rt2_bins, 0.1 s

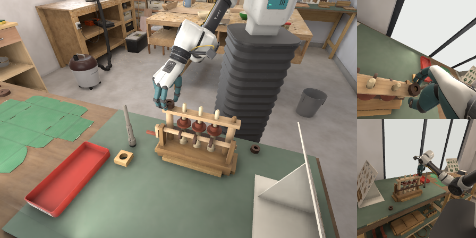R 505 -463 233, 0 -1 -100, 75 -66 1, 43, tips 15 18 124, 24 76 125, 7 76 125, -10 39 64, -22 39 58. Base. Camera 1037 -431 607, -76 0 -65, -1 100 1

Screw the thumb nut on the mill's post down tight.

0 127 128 128 128 129 169 141 128 128 128 128 128 128 128 128 128 128 128 128 128 128 128 128 128 128
